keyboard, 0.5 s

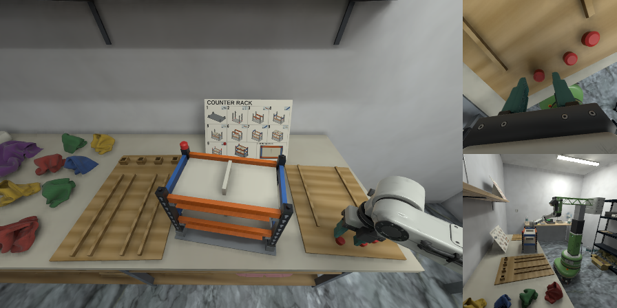R 366 532 190, 0 100 0, 91 0 -42, 46. Base. Head 0 43. Camera 590, 0 68 73, 100 0 0

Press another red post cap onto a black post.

> a2 f29 s1 l1
